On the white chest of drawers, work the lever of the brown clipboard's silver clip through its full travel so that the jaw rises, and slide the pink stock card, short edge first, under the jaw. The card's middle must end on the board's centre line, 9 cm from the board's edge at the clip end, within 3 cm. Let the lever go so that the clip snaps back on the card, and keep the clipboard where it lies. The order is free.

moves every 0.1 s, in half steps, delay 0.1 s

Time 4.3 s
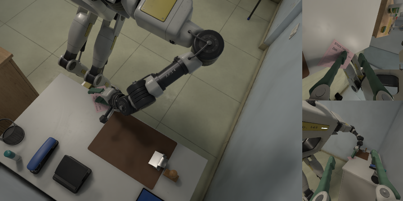C564 R349663390599507487490463408124e264672478 L458734363436564542447423536039e562650373

L499492503
L498480501503498501500
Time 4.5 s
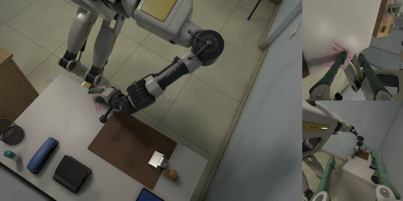C564 R349663389599507487490463407124e264672478 L458733363436564542447424536040e562650373

L507472502501486508500
L520474508502470516500e545460577
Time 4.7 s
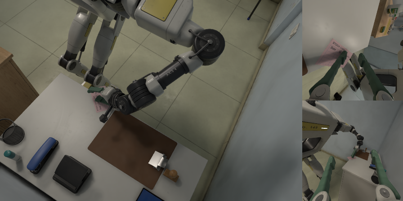C564 R349663389599507487491463407124e264672478 L458731363433563540447422533040e564647376

L533482516504458522500
L540492516502452525500
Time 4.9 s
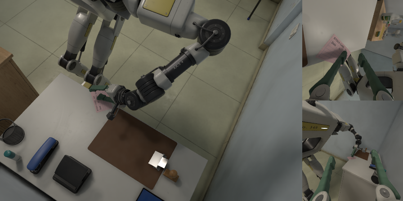C564 R349663389599507487490463407124e264672478 L460729364426559533448419527040e566645381

L544498516502452525500
L543498514502452525500
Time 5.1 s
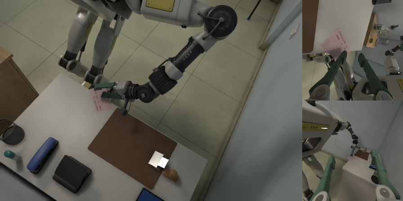C564 R349662390599507487490463408124e264672478 L466728366414549516453413515040e573636397

L541498513502452525500
L541500513501452525500
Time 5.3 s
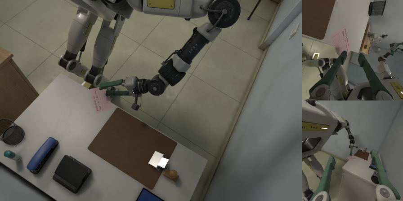C564 R349663389599507487490463407124e264672478 L470728368409541500459409506040e574633405

L536510511502458523500
L530522506500464519500e501526491
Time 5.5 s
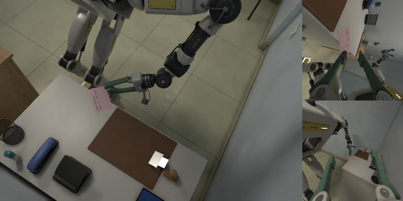C564 R349663390599507487490463408124e264672478 L475729369407533485467406499040e575634408

L522530503502470516500e495536455
L511534500502478512500e487548434
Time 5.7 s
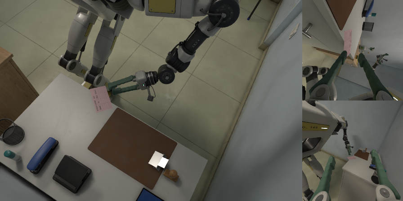C564 R349663390599507487490463408124e264672478 L477732370407527475473404495040e575637404

L501538497500484506500e477552411
L499538496499486504500e465568396
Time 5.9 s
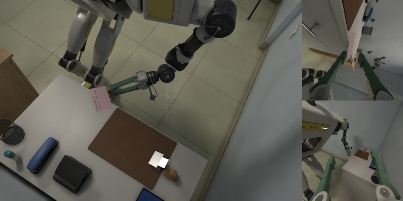C564 R349663390599507487490463407124e264672478 L478736370408525469476403493040e572643395

L487530494500488506500
L467516484
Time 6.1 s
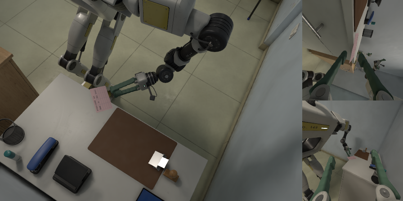C564 R349662389599507487490463408124e264672478 L477740369409523465478403492040e568650385

L455508482
L459502485
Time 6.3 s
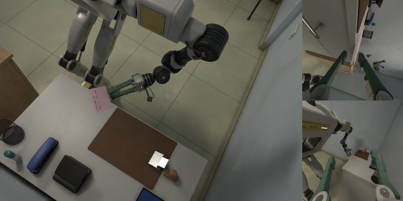C564 R349663389599507487490463407124e264672478 L472741367409523465479403492040e566654381

L473500489500498500500
L487500494
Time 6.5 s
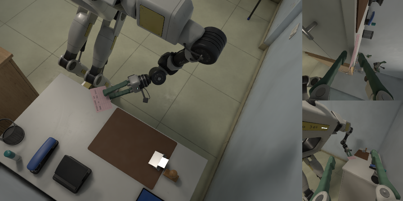C564 R349663390599507487490463407124e264672478 L468741366409523464479403492040e565655380

hold
hold
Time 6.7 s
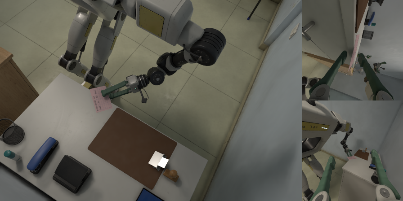C564 R349663389599507487490463407124e264672478 L468741366409523464479403491040e565655379

L500500500500500500460
L500500500
hold
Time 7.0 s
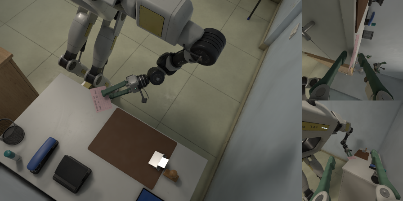C564 R349663390599507487490463407124e264672478 L468741366409523464479403491037e565655379

hold
hold
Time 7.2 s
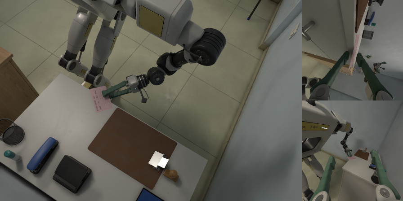C564 R349663389599507487490463407124e264672478 L468741366409523464479403491011e565655379

hold
hold
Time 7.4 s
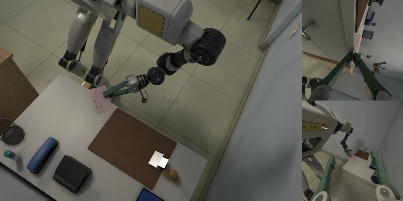C564 R349663389599507487490463407124e264672478 L468741366409522464479403492001e565655379

hold
L500500500
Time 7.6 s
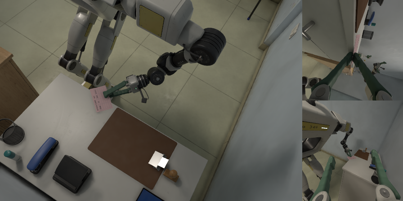C564 R349663390599507487490463407124e264672478 L468741366409522464479403492001e565655379

L500486500501498497500
L502466499504496494500
